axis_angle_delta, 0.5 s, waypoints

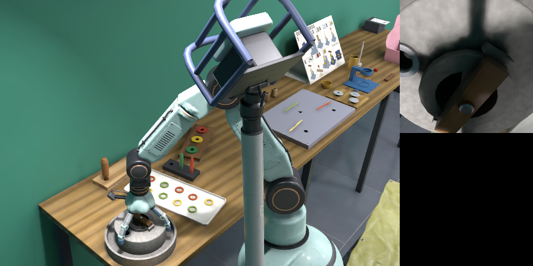R 298 287 70, 1 0 -100, 12 -99 0, 142, tips 0 -90 141, 77 45 141, -77 44 141. Base. Camera -550 981 1140, 55 -63 -54, -73 -68 4

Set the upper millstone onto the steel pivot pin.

position: 0.0 0.0 0.1; rotation: 0.48 0.78 -0.39 0.2; thumb: 0.0 -1.3 -1.0; index: 1.3 0.7 -0.9; middle: -1.4 0.8 -0.9
base: -0.1 0.0 0.0
